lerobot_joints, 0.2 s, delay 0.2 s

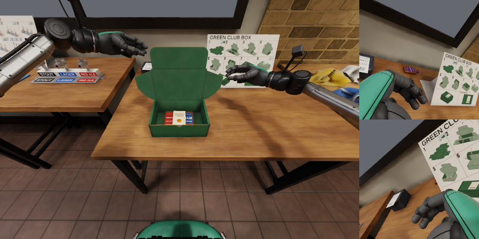R joints 77 61 -67 79 150 -32 6, 667 -216 191, 8 97 -24, 100 -8 0, 28, tips 15 25 125, 24 68 125, 6 68 125, -10 40 67, -21 39 60. L joints 85 51 -56 83 110 -44 40, 666 139 286, 0 -91 -42, -100 0 -1, 28, tips 15 -25 125, 24 -68 126, 6 -68 126, -10 -40 66, -21 -39 60. Torso joints 172. Base. Head 0 34. Camera 179 0 434, 68 0 -73, 0 -100 0
{"right_j1.pos": 76.7, "right_j2.pos": 60.7, "right_j3.pos": -66.8, "right_j4.pos": 79.1, "right_j5.pos": 149.9, "right_j6.pos": -32.5, "right_j7.pos": 5.9, "right_grip.pos": 29, "right_thumb_x.pos": 14.7, "right_thumb_y.pos": 25.5, "right_thumb_z.pos": 124.5, "right_index_x.pos": 23.8, "right_index_y.pos": 68.4, "right_index_z.pos": 125.2, "right_middle_x.pos": 6.2, "right_middle_y.pos": 68.3, "right_middle_z.pos": 125.4, "right_ring_x.pos": -9.9, "right_ring_y.pos": 40.1, "right_ring_z.pos": 66.6, "right_little_x.pos": -20.9, "right_little_y.pos": 39.1, "right_little_z.pos": 59.6, "left_j1.pos": 85.3, "left_j2.pos": 51.4, "left_j3.pos": -56.4, "left_j4.pos": 82.9, "left_j5.pos": 109.5, "left_j6.pos": -44.4, "left_j7.pos": 40.4, "left_grip.pos": 29, "left_thumb_x.pos": 15.0, "left_thumb_y.pos": -25.2, "left_thumb_z.pos": 124.5, "left_index_x.pos": 23.5, "left_index_y.pos": -68.3, "left_index_z.pos": 125.6, "left_middle_x.pos": 5.9, "left_middle_y.pos": -68.1, "left_middle_z.pos": 125.7, "left_ring_x.pos": -9.8, "left_ring_y.pos": -39.9, "left_ring_z.pos": 66.1, "left_little_x.pos": -21.5, "left_little_y.pos": -39.0, "left_little_z.pos": 59.8, "t1.pos": 172.1, "forward.pos": 0.0, "left.pos": 0.0, "turn_left.pos": 0.0, "pan.pos": 0.0, "tilt.pos": 34.4}

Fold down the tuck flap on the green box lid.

{"right_j1.pos": 76.8, "right_j2.pos": 60.2, "right_j3.pos": -66.8, "right_j4.pos": 78.5, "right_j5.pos": 149.8, "right_j6.pos": -32.8, "right_j7.pos": 5.8, "right_grip.pos": 29, "right_thumb_x.pos": 14.6, "right_thumb_y.pos": 25.5, "right_thumb_z.pos": 124.5, "right_index_x.pos": 23.7, "right_index_y.pos": 67.8, "right_index_z.pos": 125.3, "right_middle_x.pos": 6.2, "right_middle_y.pos": 68.4, "right_middle_z.pos": 124.9, "right_ring_x.pos": -10.7, "right_ring_y.pos": 40.2, "right_ring_z.pos": 66.2, "right_little_x.pos": -20.5, "right_little_y.pos": 39.1, "right_little_z.pos": 59.6, "left_j1.pos": 85.4, "left_j2.pos": 50.9, "left_j3.pos": -56.4, "left_j4.pos": 82.2, "left_j5.pos": 109.6, "left_j6.pos": -44.5, "left_j7.pos": 40.1, "left_grip.pos": 29, "left_thumb_x.pos": 15.0, "left_thumb_y.pos": -25.6, "left_thumb_z.pos": 124.5, "left_index_x.pos": 23.6, "left_index_y.pos": -68.8, "left_index_z.pos": 125.6, "left_middle_x.pos": 5.9, "left_middle_y.pos": -68.1, "left_middle_z.pos": 125.8, "left_ring_x.pos": -9.8, "left_ring_y.pos": -39.7, "left_ring_z.pos": 65.5, "left_little_x.pos": -20.6, "left_little_y.pos": -39.0, "left_little_z.pos": 59.2, "t1.pos": 171.9, "forward.pos": -29.3, "left.pos": 1.0, "turn_left.pos": 0.0, "pan.pos": 0.0, "tilt.pos": 34.4}
